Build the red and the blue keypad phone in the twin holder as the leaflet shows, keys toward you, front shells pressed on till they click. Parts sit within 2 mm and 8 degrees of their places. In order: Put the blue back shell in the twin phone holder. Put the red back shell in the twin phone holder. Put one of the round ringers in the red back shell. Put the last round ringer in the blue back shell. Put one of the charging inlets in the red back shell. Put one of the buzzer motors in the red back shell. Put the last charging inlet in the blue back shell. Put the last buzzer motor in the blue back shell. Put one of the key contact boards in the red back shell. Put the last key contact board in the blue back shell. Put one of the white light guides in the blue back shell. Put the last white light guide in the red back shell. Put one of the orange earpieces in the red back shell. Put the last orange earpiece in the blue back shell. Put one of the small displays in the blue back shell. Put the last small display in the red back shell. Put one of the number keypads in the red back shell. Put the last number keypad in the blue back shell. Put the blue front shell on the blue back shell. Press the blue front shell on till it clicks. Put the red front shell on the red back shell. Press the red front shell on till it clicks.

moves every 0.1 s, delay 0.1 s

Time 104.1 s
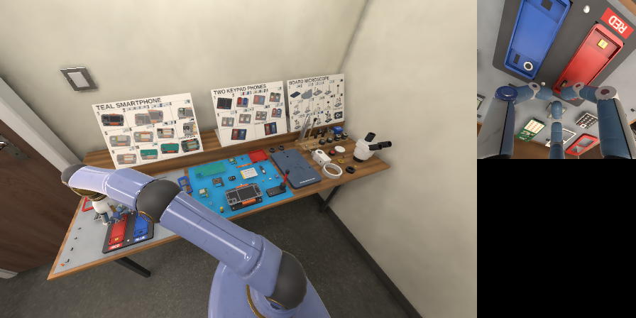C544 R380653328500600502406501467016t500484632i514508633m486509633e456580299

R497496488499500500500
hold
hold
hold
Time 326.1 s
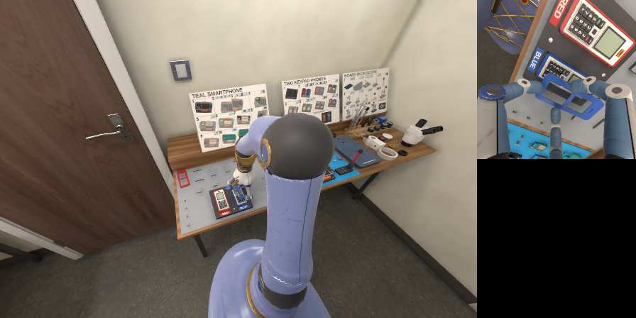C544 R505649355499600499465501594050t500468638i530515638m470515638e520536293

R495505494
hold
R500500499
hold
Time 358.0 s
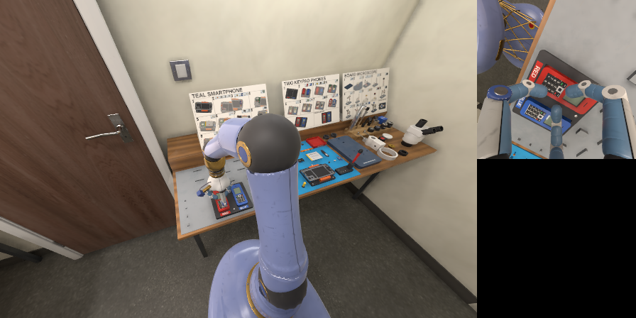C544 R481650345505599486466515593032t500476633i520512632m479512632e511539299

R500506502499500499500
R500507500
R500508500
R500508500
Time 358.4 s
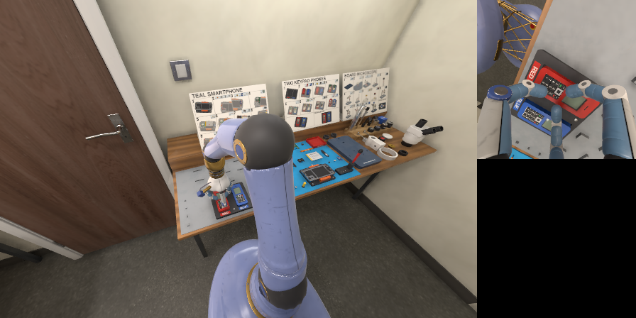C544 R481653345506599484466517593032t500476633i520512632m479512632e510540301

R500506500499500500500
R500504500
R500504500
R500504500
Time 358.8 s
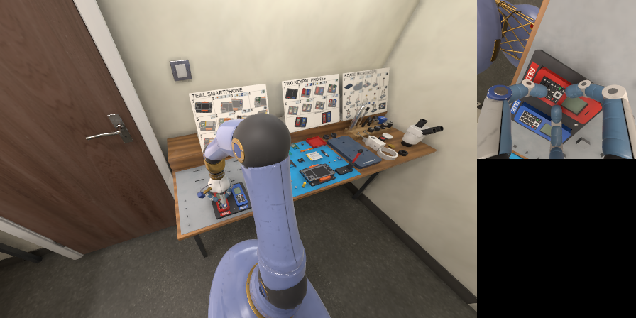C544 R481656345506598483466518593032t500476633i520512632m479512632e509541303

hold
hold
R500506499m500501502
R500508499i501502502
R501510499m500502503
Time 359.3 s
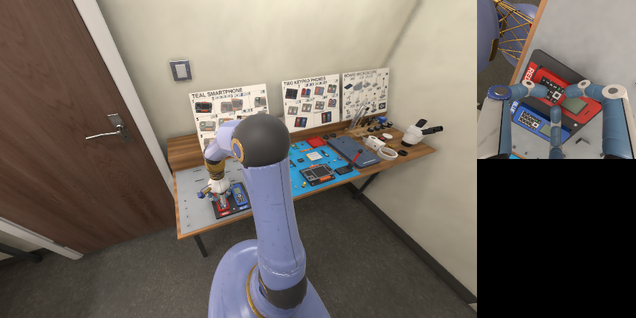C544 R480656346505599484466517593031t500476633i520510631m479511631e509541304

R501511499i501503503
Ri501504504m500503504
R500511498m500504505
Ri501505505m500505505
Ri501506506m500505506
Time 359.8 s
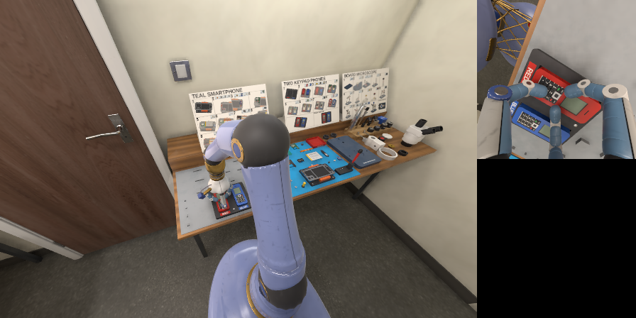C543 R480657346505599485466516593030t500476633i521510630m479510630e509541304

Rm500506506
Ri501507507
R500509498m500507507
R500503498499500500500i501507507
R501496499500500500500i502507506m499507506
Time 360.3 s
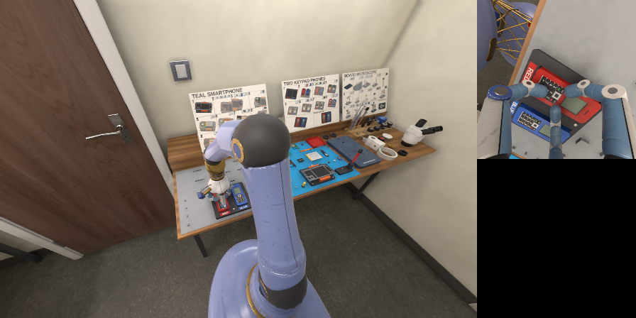C543 R480656346505599485466516593031t500476633i520510631m479510632e509541303

R500493499502500501500i502507505
R500493500505500501500
R500494499507499502500i501499498m500499498
R500495499507499502500i499495496m500496496
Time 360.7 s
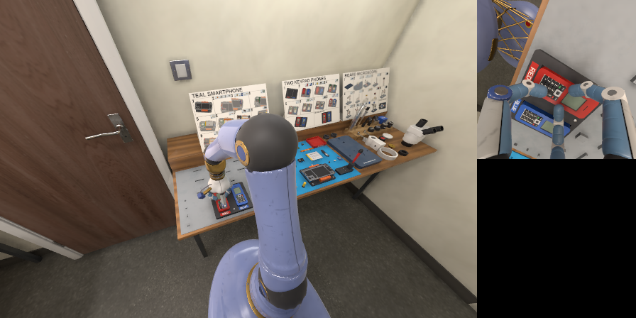C544 R481654345504599488466512593036t500476633i521517637m479517637e511539299

R500496499506500502500i499495496m500495496
R500496499506500502500
Rm500499499
Ri500499499
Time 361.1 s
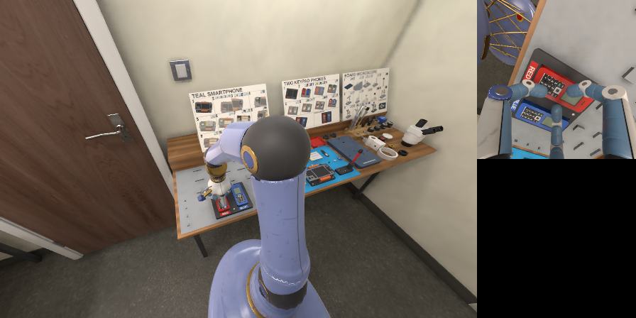C544 R480652345501600499465501594032t500476633i521513634m479512633e513537293

hold
hold
R501490500t500497500i502501500m498501500
R501479500t500492500i507504500m493504500
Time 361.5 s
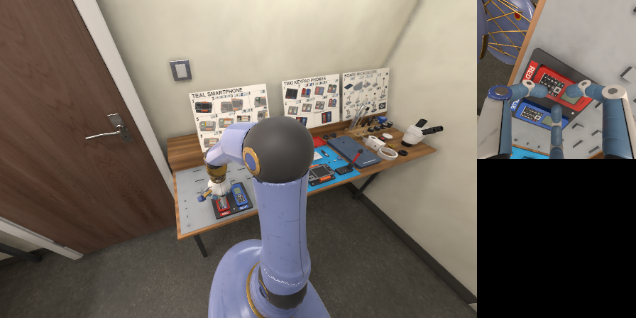C544 R480652345500600500465500594032t500476633i521512633m479512633e514536293

R502471497t500489505i512507507m488507507
R503468494t500487510i512507510m488507510
R507469489t500491508
R511472484
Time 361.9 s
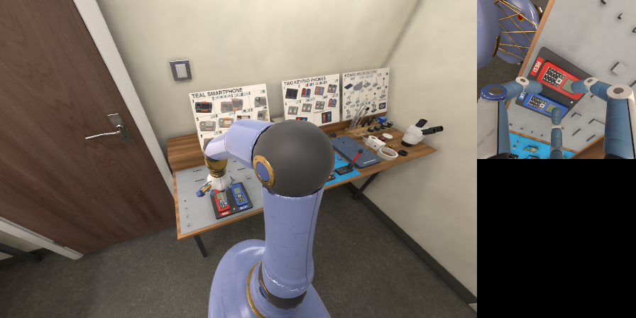C544 R481641344500600500465500594056t500465638i531518639m469518639e517534286

R513475480
R513477478t500498501
R511482481t500500499
R508487486t500499500
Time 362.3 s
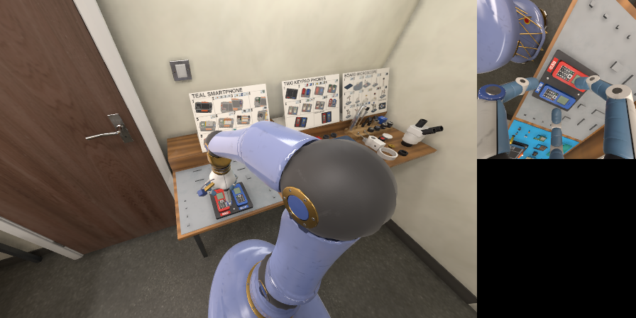C544 R486631337500600501465499594064t500461643i535520643m465520643e524532273

R504493492
hold
hold
hold
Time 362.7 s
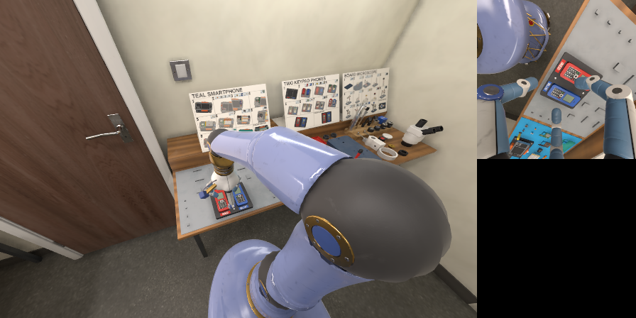C544 R488626332500600500465500594065t500459643i535520643m465520643e527532267

hold
hold
hold
hold
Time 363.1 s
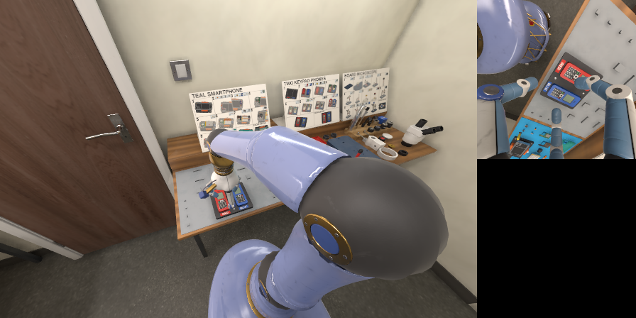C544 R488626332500600500465500594065t500459643i535520643m465520643e526532267

hold
hold
hold
hold
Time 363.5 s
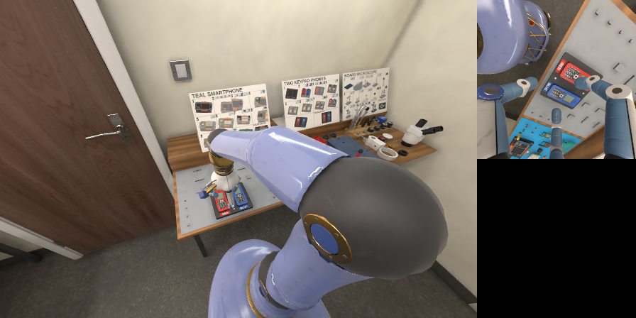C544 R488626332500600500465500594065t500459643i535520643m465520643e526532268

done
